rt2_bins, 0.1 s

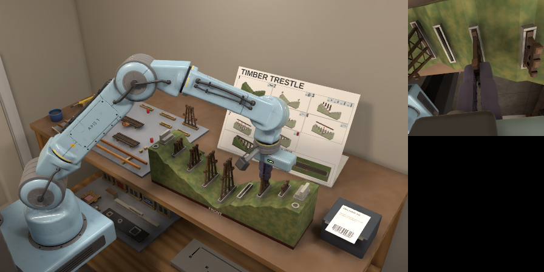R 443 -458 156, 2 1 -100, 6 -100 -1, 5. Base. Camera -320 -878 851, 64 53 -55, 63 -78 -2

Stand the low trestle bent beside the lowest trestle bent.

0 128 128 126 128 130 128 255 128 128 128
